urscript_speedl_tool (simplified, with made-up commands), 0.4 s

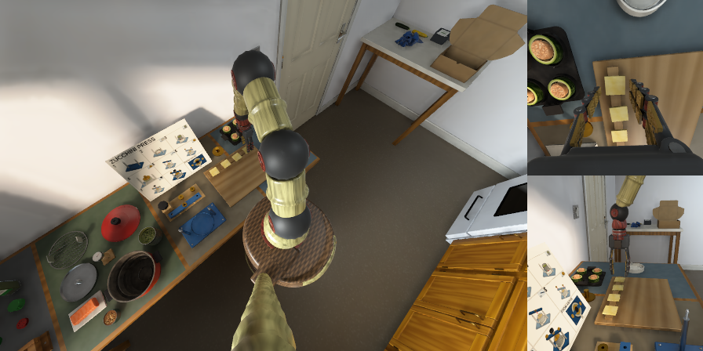R -104 915 654, -1 100 0, 61 0 -79, 59. Base. Camera 986, 0 90 43, 100 0 0

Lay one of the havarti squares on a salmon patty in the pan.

speedl(in_tool([-0.002, -0.001, 0.019, 0.00, 0.00, 0.00]), a=5)
rq_move(141)
set_base([0.000, 0.000, 0.000])
